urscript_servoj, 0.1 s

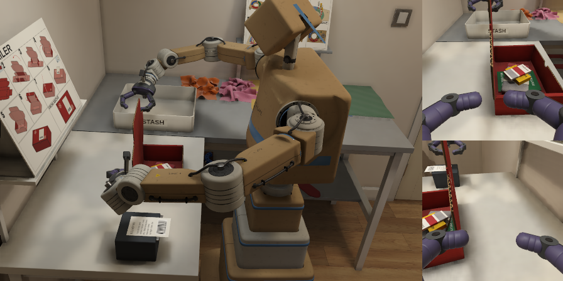R joints 80 53 -85 79 -27 41 153, 535 -201 972, 29 89 -34, 95 -31 0, 47, tips 0 -32 130, 0 32 131. L joints 86 45 -94 66 -36 61 138, 496 182 967, 0 -94 -34, -100 0 1, 21, tips 0 19 130, 0 -19 130. Torso joints 445. Base. Camera 352 1181 1680, -7 -85 -52, -100 5 6
servoj([1.3955, 0.9328, -1.4893, 1.3715, -0.4644, 0.7092, 2.6620]) # right
rq_move(159) # right
set_thumb([0.000, -0.032, 0.130]) # right
set_index([0.000, 0.032, 0.131]) # right
servoj([1.5060, 0.7799, -1.6470, 1.1433, -0.6334, 1.0660, 2.4100]) # left
rq_move(212) # left
set_thumb([0.000, 0.019, 0.130]) # left
set_index([0.000, -0.019, 0.130]) # left
set_torso([0.445])
set_base([0.000, 0.000, 0.0000])

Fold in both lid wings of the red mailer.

rq_move(160) # right
set_index([0.000, 0.031, 0.131]) # right
servoj([1.4739, 0.7716, -1.5897, 1.1970, -0.6317, 0.9925, 2.4480]) # left
set_index([0.000, -0.019, 0.131]) # left
set_base([0.000, 0.000, -0.0007])
